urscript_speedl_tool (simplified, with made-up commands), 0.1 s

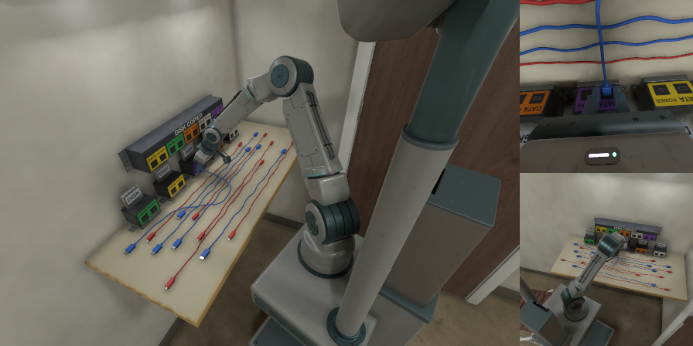R -277 627 841, -45 86 22, -42 1 -91, 25. Base. Camera 676, -3 62 78, 100 4 0

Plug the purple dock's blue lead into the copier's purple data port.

speedl(in_tool([0.013, 0.000, -0.032, 0.00, 0.00, 0.00]), a=5)
rq_move(184)
set_base([0.000, 0.000, 0.00])
